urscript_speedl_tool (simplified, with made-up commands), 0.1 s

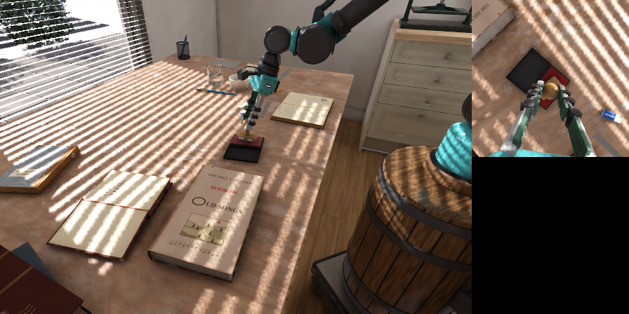R 36 406 770, -32 94 -9, -27 0 96, 29. Camera 1240, 0 58 82, 100 1 0

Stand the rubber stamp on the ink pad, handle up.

speedl(in_tool([-0.005, 0.003, 0.006, 0.00, 0.00, 0.00]), a=5)
rq_move(255)
